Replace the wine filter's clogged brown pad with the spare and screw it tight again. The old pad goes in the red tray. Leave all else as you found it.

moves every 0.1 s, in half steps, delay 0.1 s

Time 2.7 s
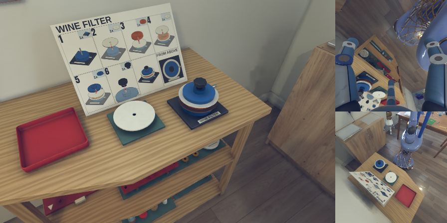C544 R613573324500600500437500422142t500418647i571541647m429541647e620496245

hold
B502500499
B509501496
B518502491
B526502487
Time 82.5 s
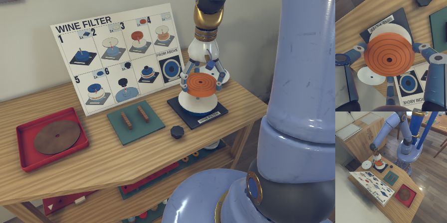C544 R527604395500600500410500544103t500436647i551527647m450526647e541497327

R500546500
R500546500
R500536500t500508501i491493500m509494500
R499520498t500503500i497498500m503498500
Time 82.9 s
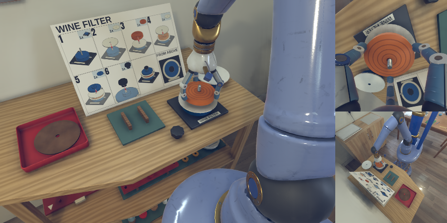C544 R527614395500600500410500544103t500436647i551526647m449526647e540500333

R500506500500498500500t500499500i501500500m499500500
Rt500499500i501501500m499501500
Rt500499500i501501500m498501500
Rt500498500i502501500m498501500
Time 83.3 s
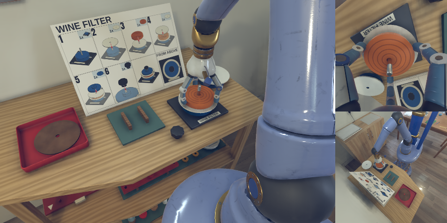C544 R527616395500600500410500543108t500434647i553528647m447527647e540500334

Rt500495500i505504500m495504500
Ri506505500m494505500
R500498500t500499500m495505500
R500484500i502503499m497503499
R500466500t500502499m499502499
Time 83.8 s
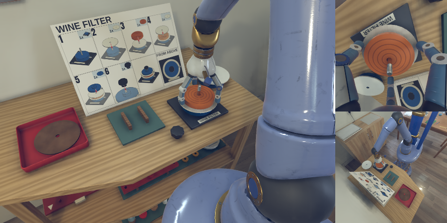C544 R527615395500600500410500543120t500431647i559533647m442533647e540500333

R501442497t500496499i505504499m495504499
R502424499t500489500i510506500m490507500
R504428505t500489500i511507500m489507500
R507446515500500500500t500493500
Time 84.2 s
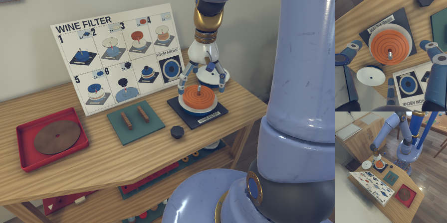C544 R528602395500600500410500543137t500423647i566538646m434538647e541497328

R515470533t500497500i503502500
R525494553
R533510571t500499500
R539518584
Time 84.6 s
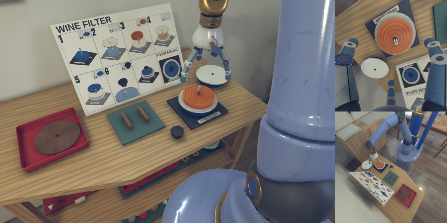C544 R532597404500600500410500543142t500418647i571541646m429541646e542498329

R543520589
R545522591
R545524589502502499500
R542526585
